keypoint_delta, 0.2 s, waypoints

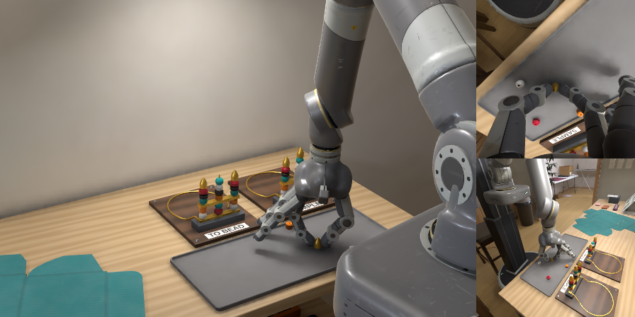R 185 750 1250, 0 100 0, -99 0 15, 10, tips 0 -18 176, 30 117 163, 0 15 178, -30 117 163. Camera 782, 1 42 91, 100 -3 0

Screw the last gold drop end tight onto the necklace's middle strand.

R496484501489500504509500498t500503499i500496504m500495498r500500500
